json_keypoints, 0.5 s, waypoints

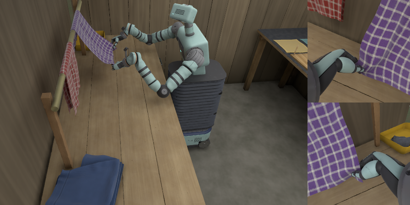R 651 -142 973, 35 77 -53, 80 -55 -26, 0, tips 14 30 105, 18 42 105, 4 39 105. L 652 131 971, 34 -77 -53, -80 -54 26, 0, tips 13 -38 105, 19 -43 106, 3 -38 105. Base. Camera 624 1588 1893, -14 -74 -66, -99 15 4
{"right": {"points": [608.1, -234.4, 1037.0, 642.7, -136.7, 975.7, 658.6, -147.6, 970.5], "thumb": [13.7, 30.4, 105.4], "index": [18.3, 41.6, 105.3], "middle": [3.6, 39.0, 105.4]}, "left": {"points": [610.8, 223.4, 1035.1, 644.1, 125.3, 973.6, 660.2, 136.1, 968.4], "thumb": [13.1, -37.9, 105.0], "index": [18.9, -42.8, 105.8], "middle": [3.2, -38.2, 105.4]}, "base": [0.0, 0.0, 0.000]}

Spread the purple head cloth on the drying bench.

{"right": {"points": [566.9, -236.5, 1012.8, 592.1, -139.1, 946.7, 607.3, -149.9, 939.5], "thumb": [18.2, 70.0, 81.6], "index": [14.4, 17.0, 90.7], "middle": [4.6, 26.6, 97.3]}, "left": {"points": [576.2, 225.1, 1016.0, 599.3, 127.2, 949.7, 614.5, 137.9, 942.3], "thumb": [18.6, -77.4, 80.3], "index": [13.5, -14.4, 88.5], "middle": [5.3, -24.4, 96.3]}, "base": [0.0, 0.1, 0.000]}
